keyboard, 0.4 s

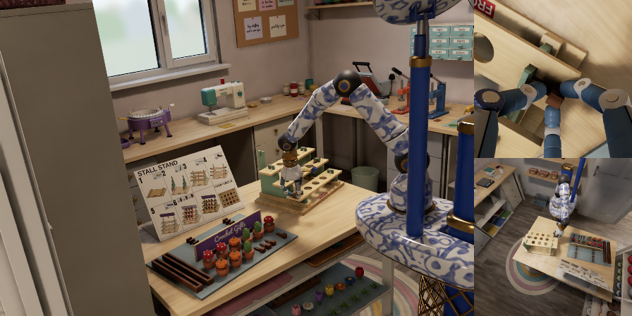R 164 770 1674, 9 97 22, -68 22 -70, 20, tips 0 -17 146, 16 8 146, -17 9 146. Base. Camera 1661, -3 33 94, 99 10 0

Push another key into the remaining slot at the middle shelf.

> a3 r12 s3 k1 z8 thumb 0 -2 1 index 2 1 0 middle 0 1 0
